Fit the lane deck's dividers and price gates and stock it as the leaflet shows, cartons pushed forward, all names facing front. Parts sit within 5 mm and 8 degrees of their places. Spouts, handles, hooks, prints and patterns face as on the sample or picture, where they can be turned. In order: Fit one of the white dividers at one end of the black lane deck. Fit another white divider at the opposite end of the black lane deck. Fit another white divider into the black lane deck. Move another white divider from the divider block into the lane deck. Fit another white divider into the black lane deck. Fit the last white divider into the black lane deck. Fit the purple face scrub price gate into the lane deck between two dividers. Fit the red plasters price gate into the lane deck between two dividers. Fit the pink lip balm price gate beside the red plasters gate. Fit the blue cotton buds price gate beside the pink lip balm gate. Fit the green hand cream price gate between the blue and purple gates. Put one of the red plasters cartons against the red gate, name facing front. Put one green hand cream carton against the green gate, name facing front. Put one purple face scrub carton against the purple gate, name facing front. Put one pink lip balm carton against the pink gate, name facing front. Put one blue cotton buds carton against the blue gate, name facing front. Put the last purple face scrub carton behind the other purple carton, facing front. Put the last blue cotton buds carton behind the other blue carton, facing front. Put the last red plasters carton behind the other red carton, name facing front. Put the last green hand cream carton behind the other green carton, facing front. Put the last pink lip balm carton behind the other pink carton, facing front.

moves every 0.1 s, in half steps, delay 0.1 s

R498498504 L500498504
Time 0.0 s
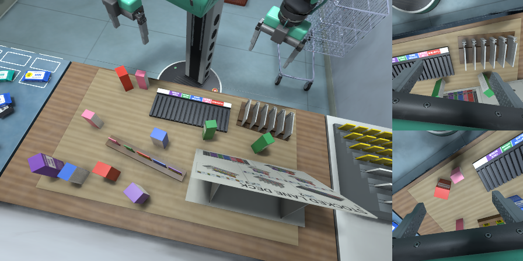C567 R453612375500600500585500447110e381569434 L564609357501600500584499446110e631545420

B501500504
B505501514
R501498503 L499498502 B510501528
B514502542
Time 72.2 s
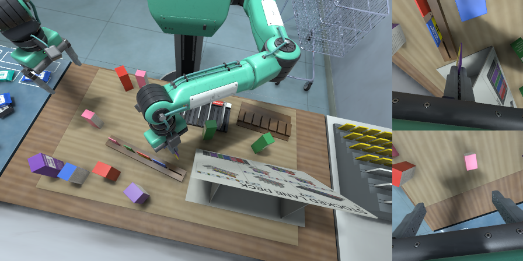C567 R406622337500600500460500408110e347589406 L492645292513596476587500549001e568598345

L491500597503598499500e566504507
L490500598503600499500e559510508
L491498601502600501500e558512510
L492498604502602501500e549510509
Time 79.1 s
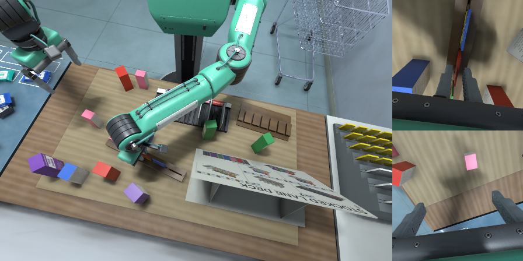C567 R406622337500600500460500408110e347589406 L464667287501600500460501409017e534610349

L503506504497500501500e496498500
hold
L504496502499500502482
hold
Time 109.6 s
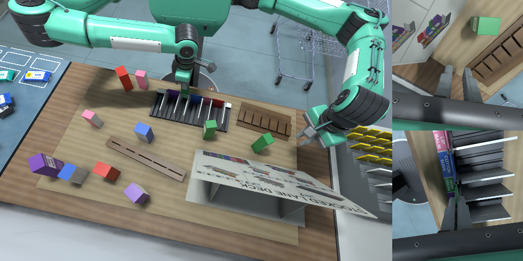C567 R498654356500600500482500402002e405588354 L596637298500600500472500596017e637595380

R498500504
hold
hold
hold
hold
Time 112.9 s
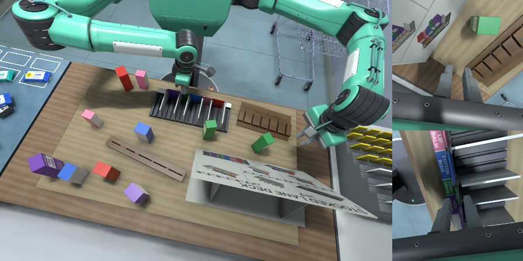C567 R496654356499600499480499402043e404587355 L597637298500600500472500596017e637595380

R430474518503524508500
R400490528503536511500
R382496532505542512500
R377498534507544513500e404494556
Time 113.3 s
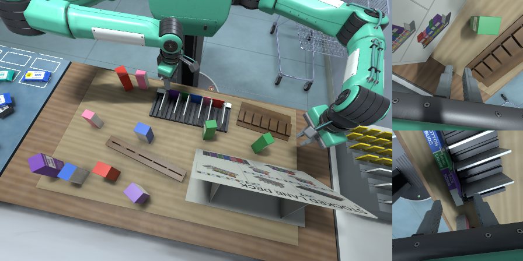C567 R477651361493600503458499409053e389584363 L596637298500600500472500596017e637595380

R379498534507544513500e406496564
R382496534508544511500e404506572
R380498533510544512500e405512579
R384498533511542510500e413514586
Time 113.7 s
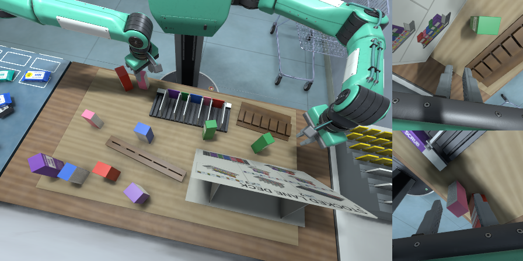C567 R451651368487598512430499428053e367585379 L597637298500600500472500596017e637595380

R396498532509538509500e423518584
R415498526508530506500e443518572
R447498516506518505500
R473500509503510504500
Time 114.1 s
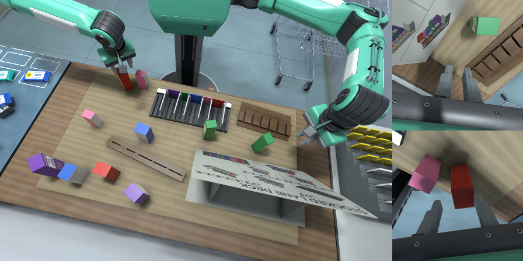C567 R433650373486597521416500446053e354588395 L596637298500600500472500596017e637595380

R492498503
R497498501
R499498502
hold
R499502502500500500497
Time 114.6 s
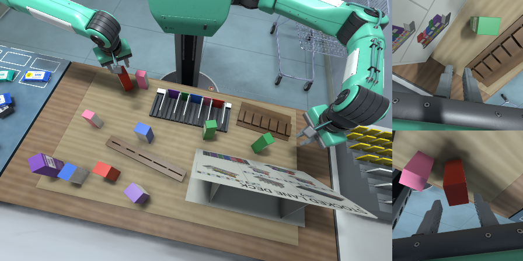C567 R432650373486597521415499447053e353588396 L596637298500600500472500596017e637595380

R499512502501500498496
R499524502
R499536502500500500497
R499540502500500500500
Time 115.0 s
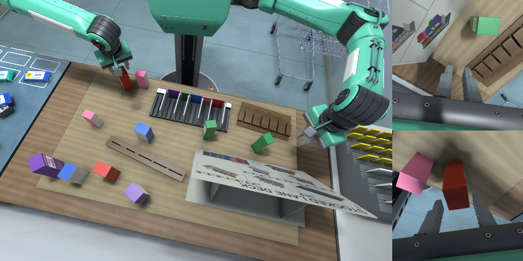C567 R432655373486597522415500447046e353591395 L596637298500600500472500596017e637595380

R501526503500500500497
hold
R501500503500500500497
hold
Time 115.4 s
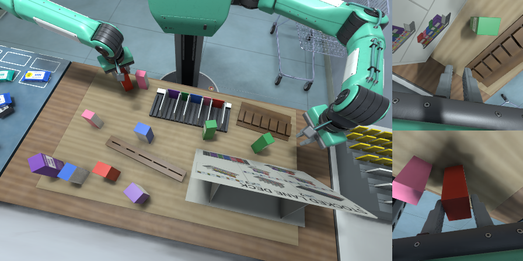C567 R432659373486597522415500447040e353593394 L596637298500600500472500596017e637595380

R499498502500500500497
hold
hold
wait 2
R499488502
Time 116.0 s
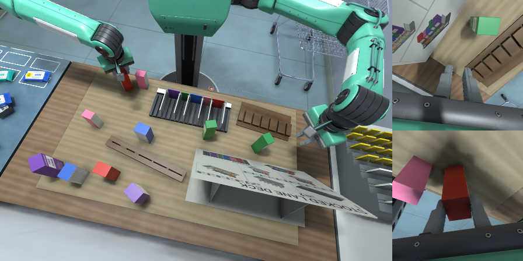C567 R432659373486597522415500447038e353593394 L596637298500600500472500596017e637595380

R499470502
R501438503
R501412503e502460510
R502400501e503454511
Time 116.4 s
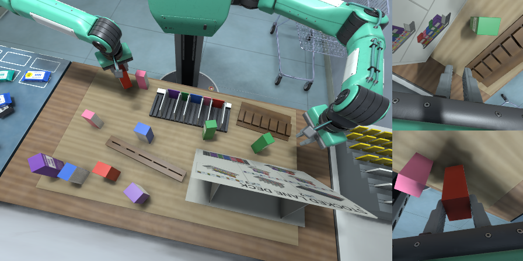C567 R432650373486597522415500447038e353587396 L596637298500600500472500596017e637595380

R506408501500498500500e510460503
R526434493500494500500
R550466485500488500500
R585486474500480500500
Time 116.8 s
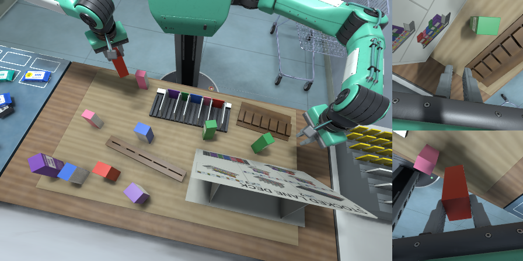C567 R436633372486597521417500445038e358579392 L596637298500600500472500596017e637595380

R610496469500474500500e600468398
R621500466500470500500e616470398
R624502465500470500500e623478406
R624506465500470500500e626488416
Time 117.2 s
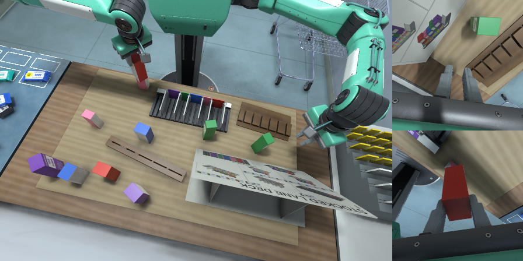C567 R459632365481596519430500429038e382573371 L596637298500600500472500596017e637595380

R624508465498470499500e629494429
R624510465498470499500
R622510464498470499500
R620512463498472499500
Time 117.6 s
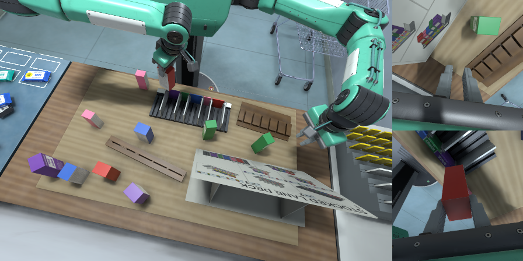C567 R487634357477596514447500415038e411572357 L597637298500600500472500596017e637595380

R620512463498472499500
R622512464499470497500
R620510463499470497500
R607506467498474499500e615512499
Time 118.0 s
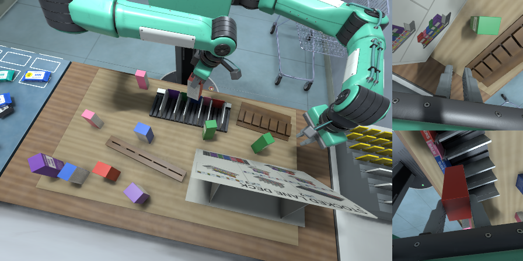C567 R514637349475596509467500405038e439576352 L597637298500600500472500596017e637595380

R588504473498478499500
R557502482498484499500
R526500489498492499500
R507500495
